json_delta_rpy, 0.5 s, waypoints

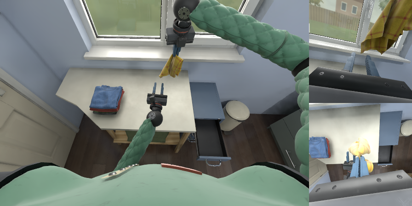R 667 -105 1230, 14 2 -99, 14 -99 0, 2. L 642 -30 1025, 98 -12 14, -12 -99 -1, 31. Base. Head 0 57. Camera 130 -4 1638, 53 0 -85, 0 -100 0

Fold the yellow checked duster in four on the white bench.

{"right": {"position": {"x": 0.6, "y": 1.2, "z": -0.3}, "rotation": {"roll": -0.1, "pitch": 0.0, "yaw": 0.0}, "grip": 0.04}, "left": {"position": {"x": 4.2, "y": -7.1, "z": -0.9}, "rotation": {"roll": -0.3, "pitch": 0.2, "yaw": 5.1}}, "base": {"forward": -0.1, "left": -0.1, "turn_left": 0.0}, "head": {"pan": 0.1, "tilt": 0.0}}
